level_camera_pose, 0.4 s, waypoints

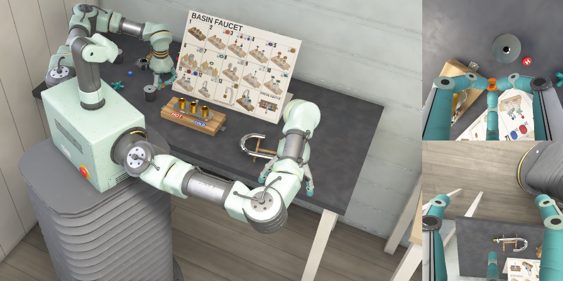R 265 1098 961, 0 100 0, -67 0 74, 142, tips 0 -82 147, 71 41 147, -71 41 147. L -155 1280 1594, 0 100 0, -65 0 76, 14, tips 0 15 132, 14 -7 132, -13 -7 133. Base. Camera 2205, 2 71 71, 100 -3 0
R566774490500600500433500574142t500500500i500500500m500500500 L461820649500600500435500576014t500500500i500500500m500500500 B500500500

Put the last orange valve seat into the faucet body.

L494814624500600500444500583000t500497499i495503497m505503496
